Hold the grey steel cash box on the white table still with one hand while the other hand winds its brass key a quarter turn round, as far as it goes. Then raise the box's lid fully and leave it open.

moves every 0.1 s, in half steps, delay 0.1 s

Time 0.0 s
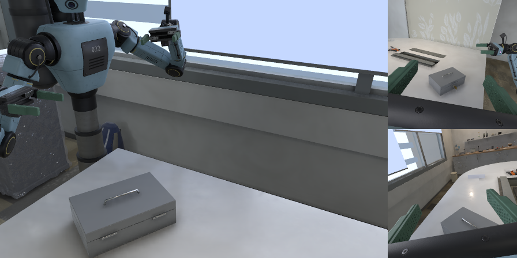C526 R407580449599506487487493401110e331636498 L468559555486507401402513515110e477610660

hold
Re481492499
R500500500e451480498
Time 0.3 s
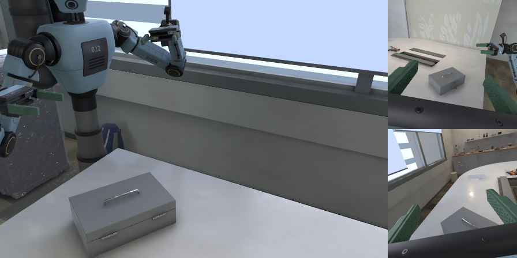C526 R408580449599506487487493401110e330635498 L468559555486507401402513515110e477610660

R497500499e435470498
Re432464497
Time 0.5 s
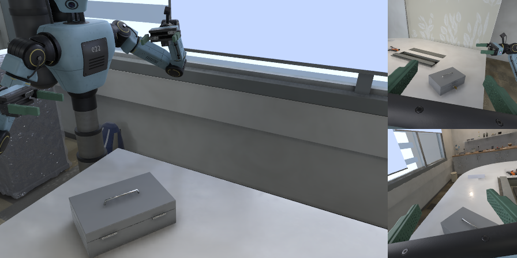C526 R407580449599506487488493401110e323632497 L468559555486507401402513515110e477610661

Re436460497
Re439458498
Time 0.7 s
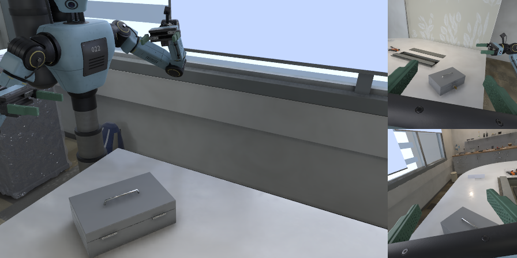C526 R408580449599506487488493401110e315627497 L468559555486507401402513515110e477610661

Re442456496
R497500499e447454496
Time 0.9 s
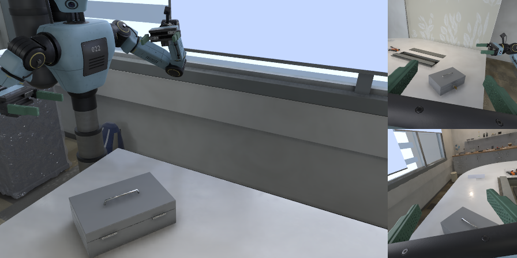C526 R408580449599506487488494401110e309622497 L468559555486507401402513515110e477610661

R504504500498502497460e463468503 L499504494500498504460
R516514504498506492460 L499514482501496511460
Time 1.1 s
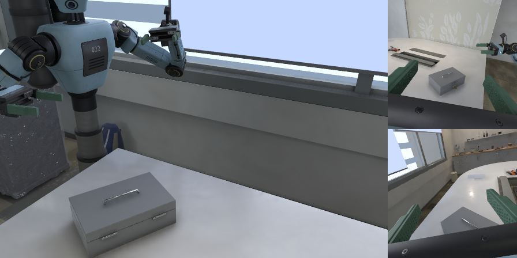C526 R408580449599505487487493401108e305618497 L467559555487507401402512514106e477610660

R530528508497510486460 L498526469504494516460
R542538508494514481460 L498538455507492524464
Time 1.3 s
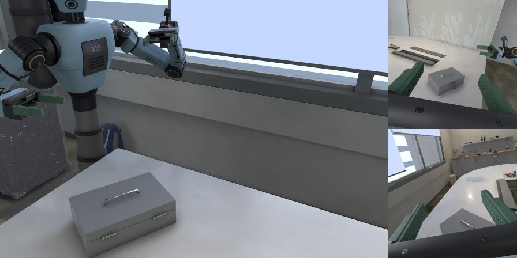C526 R411583450599500483483493402079e306621499 L467562551488507401401506512077e477612658

R548546512493518476460 L494546446505490529500
R552552514494518473464 L494550441506488531500
